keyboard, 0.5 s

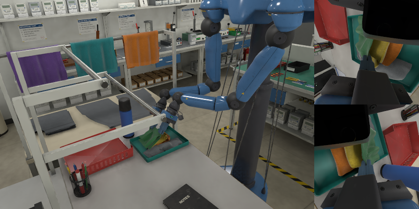R -65 766 1217, -38 76 -53, -76 -59 -29, 3. L -14 743 1129, -50 80 -33, 75 59 29, 2. Base. Camera 834, -2 45 89, 100 5 0

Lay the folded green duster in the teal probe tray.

R> d4 f5 w2 i1 q1 l2 x1 L> d4 f3 w2 l2 z3
